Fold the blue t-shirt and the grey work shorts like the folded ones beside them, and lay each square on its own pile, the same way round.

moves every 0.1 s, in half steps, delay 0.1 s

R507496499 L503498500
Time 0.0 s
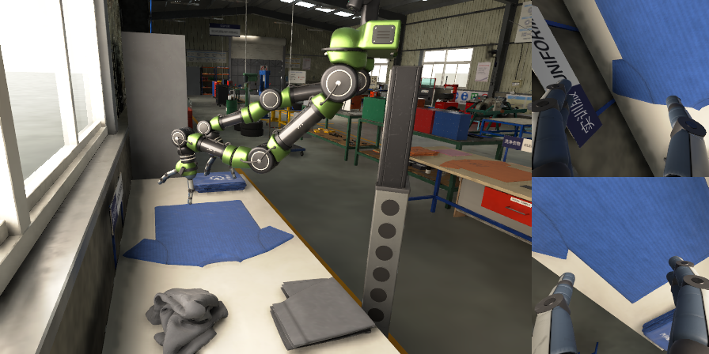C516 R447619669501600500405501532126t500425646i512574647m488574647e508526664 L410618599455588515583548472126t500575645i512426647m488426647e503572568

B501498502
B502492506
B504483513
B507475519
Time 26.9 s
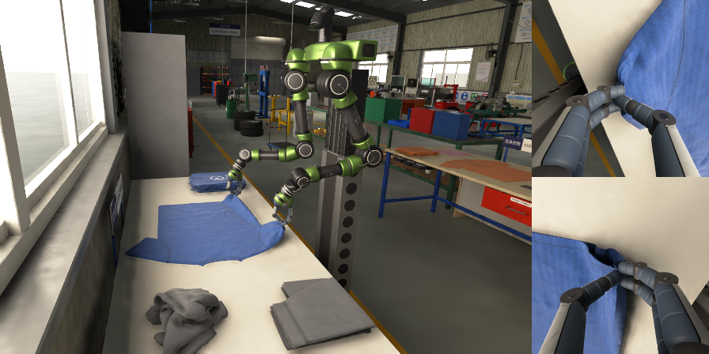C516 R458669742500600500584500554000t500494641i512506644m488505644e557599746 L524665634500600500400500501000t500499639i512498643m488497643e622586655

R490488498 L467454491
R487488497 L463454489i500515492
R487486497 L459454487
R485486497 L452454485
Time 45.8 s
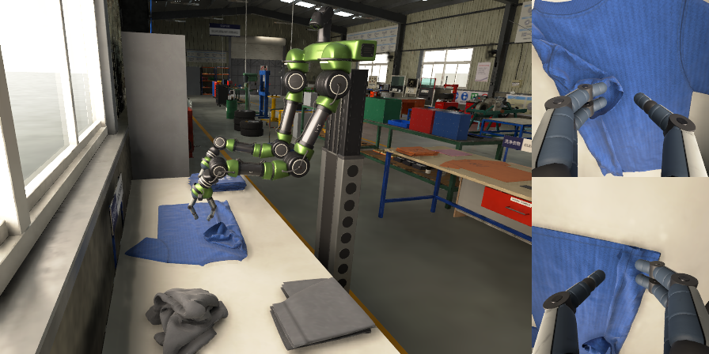C516 R422651733500600500584500554042t500470645i512529647m488529647e523600746 L437650609500600500400500502028t500523646i512478647m488478647e538594632

L560506494500506500500t500492497i500506498m500507498
L567510494500508500500t500497500i500503500m500503500
L573514497500508500500t500492497i500507498m500507498
L574518499500510500500t500483493i500514495m500514495
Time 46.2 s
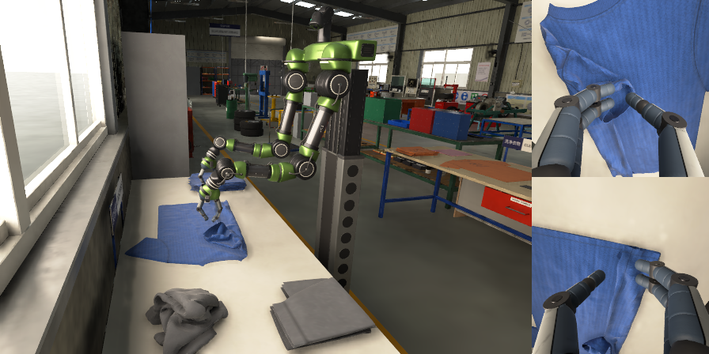C516 R422651733500600500584500554042t500470645i512529647m488529647e523600746 L446652608500600500400500506012t500515644i512485646m488486646e546597634

L578522503500510500500t500498500i500502500m500502500
L579526508500510500500t500507503i500496502m500495502
L580532512500510500500
L579538518500510500500
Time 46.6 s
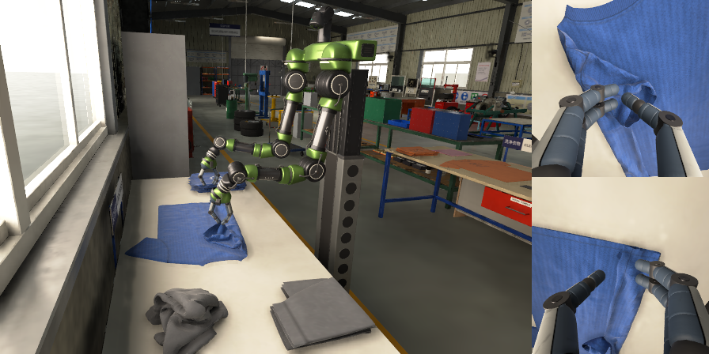C516 R422651733500600500584500554042t500470645i512529647m488529647e523600746 L458656609500600500401500511009t500514645i512487646m488487646e557600637

L576546517500510500500
L565550516500510500500
L551554512500510500500
L530556509500508500500
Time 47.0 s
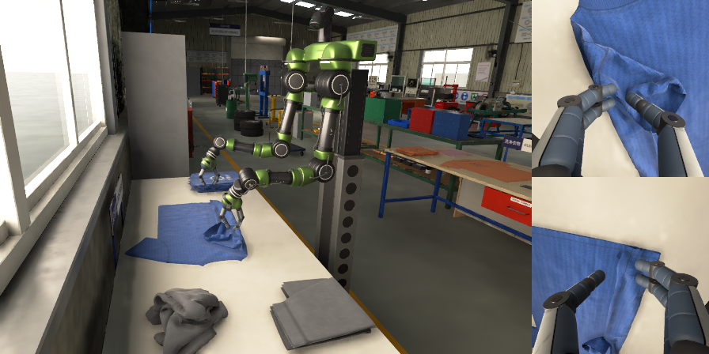C516 R422651733500600500584500554042t500470645i512529647m488529647e523600746 L468662611500600500401500516013t500516645i512486646m488486646e565601639

L518558506500508500500
L508554504500508500500
L504550505
L489534509500504500500
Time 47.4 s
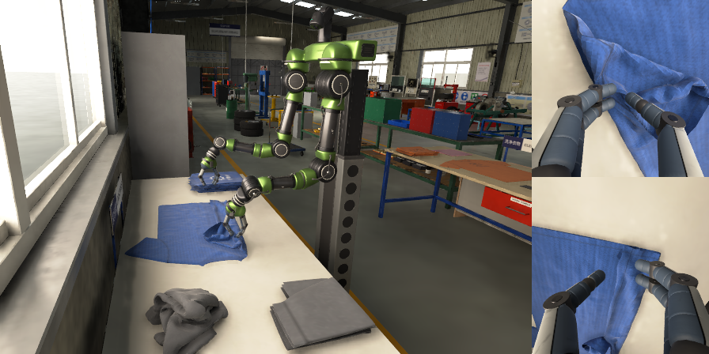C516 R422651733500600500584500554042t500470645i512529647m488529647e523600746 L471671612500600500402500520013t500516645i512486646m488486646e568601640

L476520515
L463508518
L457504520
L454502520
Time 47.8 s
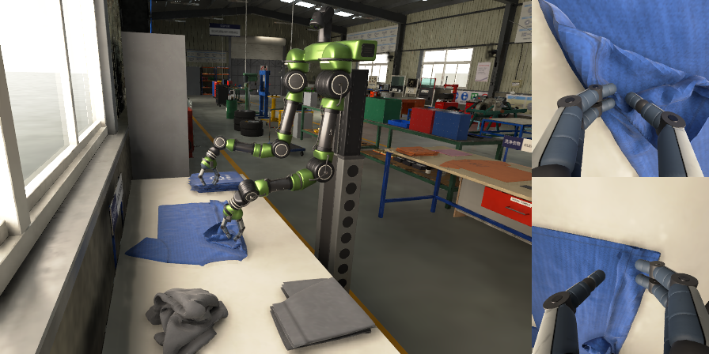C516 R422651733500600500584500554042t500470645i512529647m488529647e523600746 L466675614500600500402500522013t500516645i512486646m488486647e563601639

L450500521
L447500520
L445500522
L443500521
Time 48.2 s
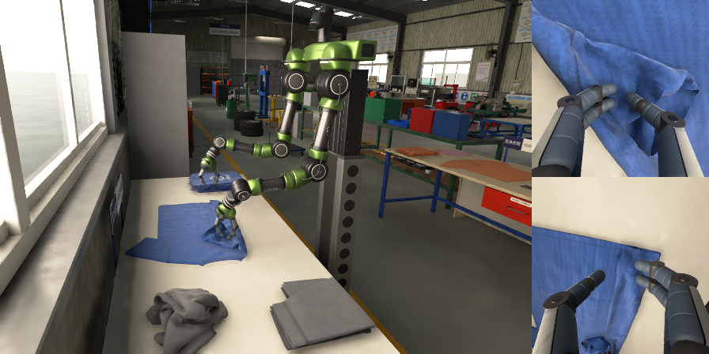C516 R422651733500600500584500554042t500470645i512529647m488529647e523600746 L458675617500600500402500522013t500516645i512486646m488486647e556600637

L441500523
L438498522
L437498524
L435498525
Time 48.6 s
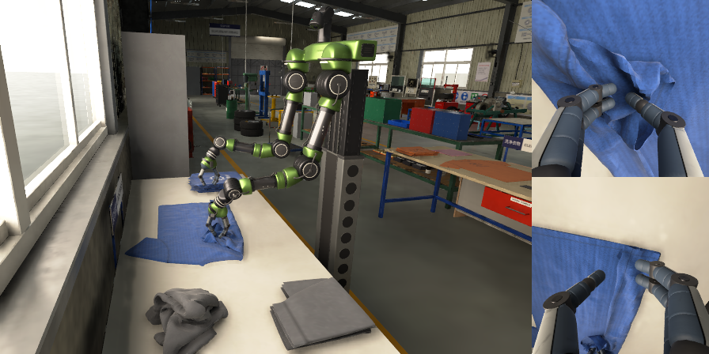C516 R422651733500600500584500554042t500470645i512529647m488529647e523600746 L448676621500600500402500522013t500516645i512486646m488486647e546598636

L434500523
L434500523
L433498522
L433498522
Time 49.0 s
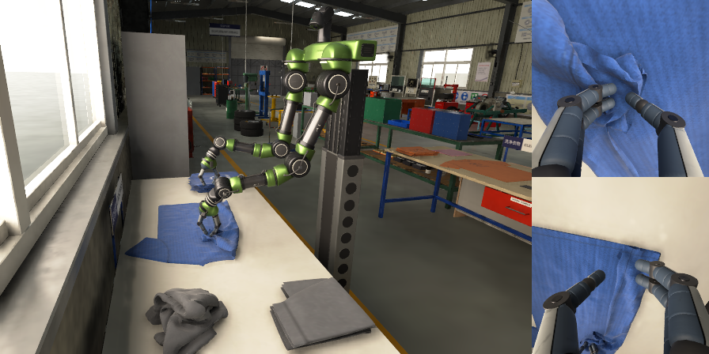C516 R422651733500600500584500554042t500470645i512529647m488529647e523600746 L437676625501600500402500522013t500516645i512486646m488485647e535594635

L434498521
L437498518
L440496516
L441484513
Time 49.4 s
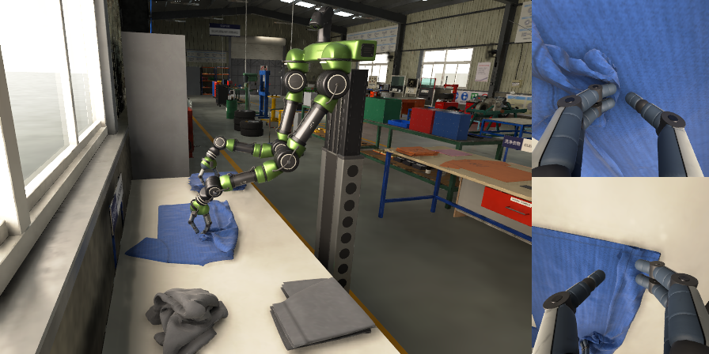C516 R422651733500600500584500554042t500470645i512529647m488529647e523600746 L426676628500600500402500522013t500516645i512486646m488485647e523587635

L442472511
L449458511
L461450506
L477446503
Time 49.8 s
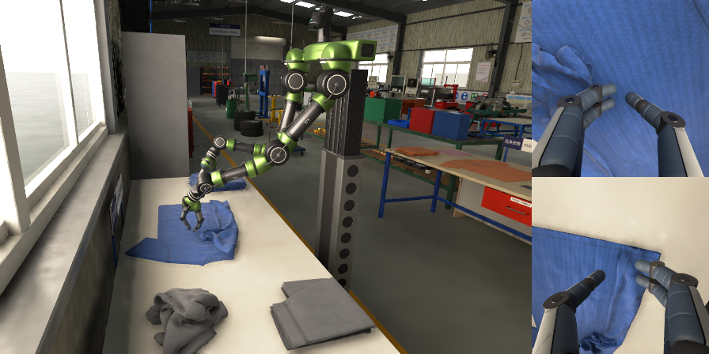C516 R422651733500600500584500554042t500470645i512529647m488529647e523600746 L417671629500600500402500522013t500516645i512486646m488485647e514581635

L490444500
L499444498
R502498499 L503442497
L505442493
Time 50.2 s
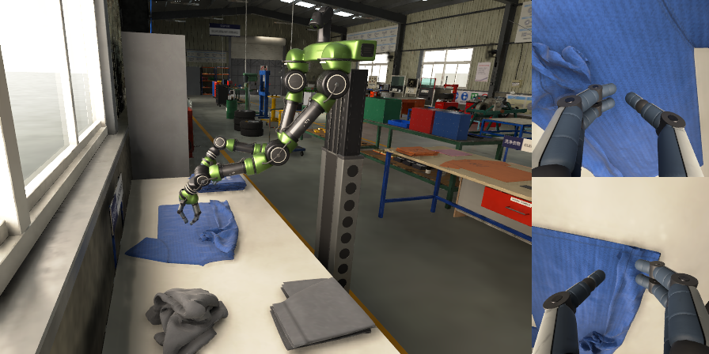C516 R422651733500600500584500554042t500470645i512529647m488529647e523600746 L416662629500600500402500522013t500516645i512486646m488485647e516583635

L506442492
L507444489
L505446488
L505462491
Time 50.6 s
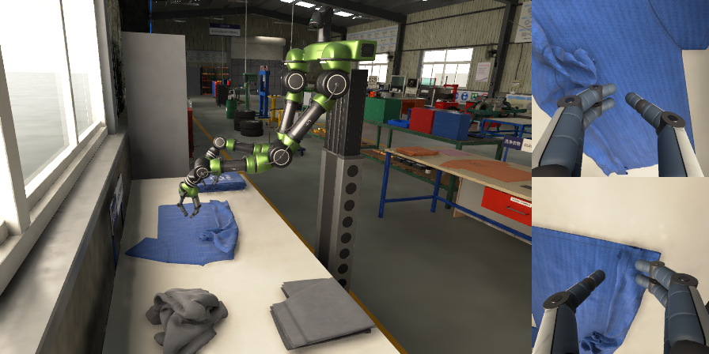C516 R422651733500600500584500554042t500470645i512529647m488529647e523600746 L416654628500600500402500522013t500516645i512486646m488485647e519585635

L505478493
hold
hold
hold
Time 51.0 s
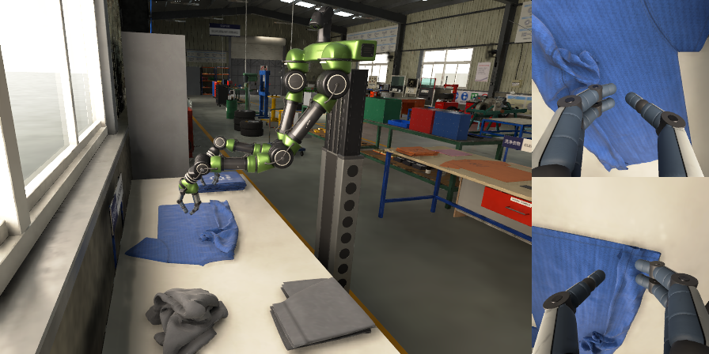C516 R422651733500600500584500554042t500470645i512529647m488529647e523600746 L417651627500600500402500522013t500516645i512486646m488485647e519585635

B500501500
B504508500
B510521500
B517535499
B521545499
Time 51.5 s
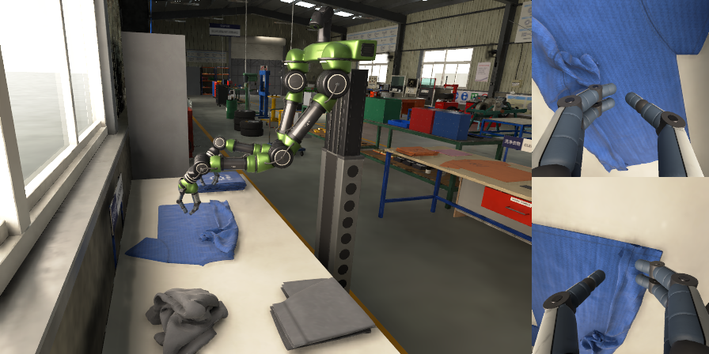C516 R421651729500600499584500554042t500470645i512529647m488529647e522600738 L416650623500600499402500522013t500516645i512486646m488485647e518585626

B523550499
B523549500
B520542500
B515531499
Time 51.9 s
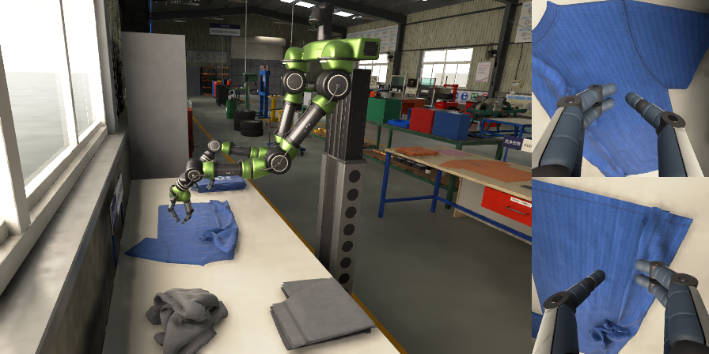C516 R418651703500600501584499554042t500470645i512529647m488529647e519600715 L412652597500600501402500522013t500516645i512486646m488485647e515585603

B508517499
hold
hold
hold
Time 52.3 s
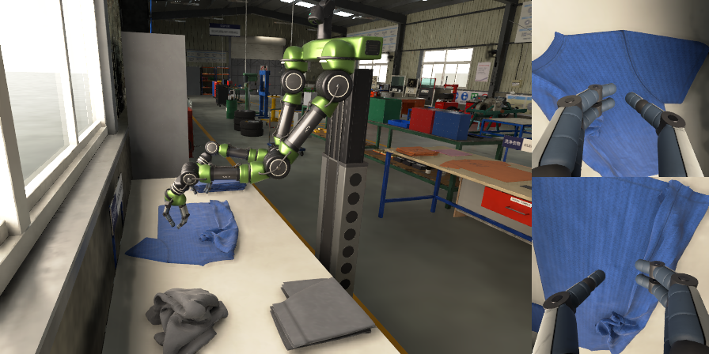C516 R417651697500600500585500553042t500470645i512529647m488529647e519600710 L412651591500600500402500522013t500516645i512486646m488485647e515585599

hold
hold
hold
hold
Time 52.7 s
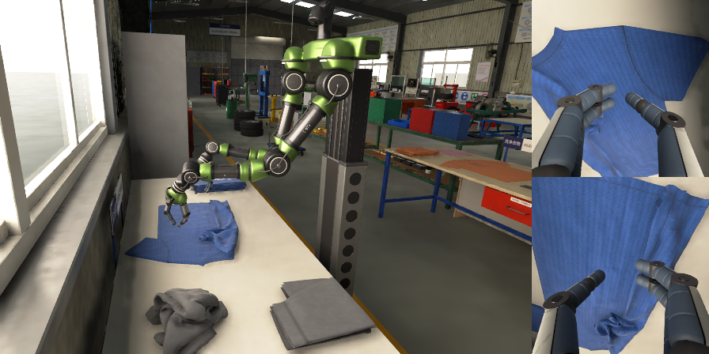C516 R417651698500600500585500553042t500470645i512529647m488529647e518600711 L411651592500600500402500522013t500516645i512486646m488485647e514585599

hold
hold
hold
hold
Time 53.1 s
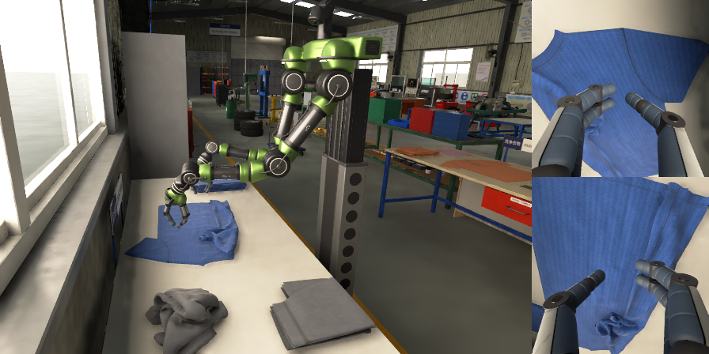C516 R417651698500600500585500553042t500470645i512529647m488529647e518600710 L412651592500600500402500522013t500516645i512486646m488485647e514585599

hold
hold
R507500486500494500500t500503500i500498500m500498500 L508500504500506500500t500509500i500490500m500491500
R512502474500486500500t500511497i500491498m500491498 L515502511500512500500t500513500i500486500m500487500
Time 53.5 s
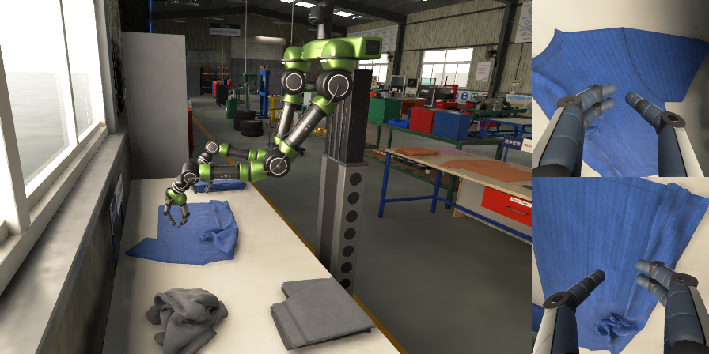C516 R417651698500600500585500553042t500470645i512529647m488529647e518600710 L411651592500600500402500522013t500516645i512486646m488485647e514585599

R519504461500478500500t500504499i500497499m500497499 L521504519500520500500m500488500
R523506450500472500500t500512497i500490498m500490498 L525506521500526500500
R526508440500466500500t500496502i500503501m500502501 L529508526500530500500
R527510432500462500500m500503501 L533510527500534500500
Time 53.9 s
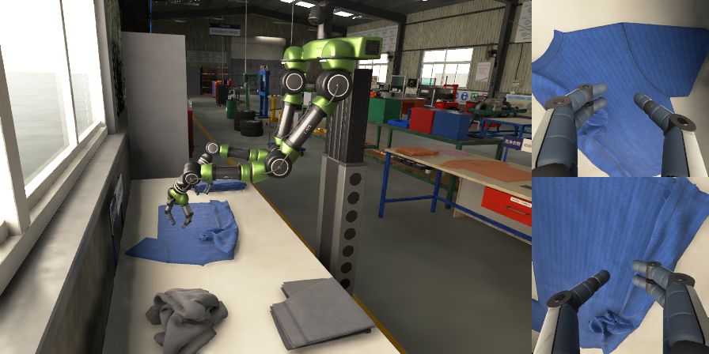C516 R420652691500600500578499563024t500480643i512521645m488521645e520600710 L414652594500600500405500533038t500528645i512473646m488473647e517587600

R529510425498460501500t500493502 L535510530501538502500
R532512419498456501500 L538512534501540502500
R535512417498454501500 L539512535501542502500
R535512414500452500500 L541512537500544500500
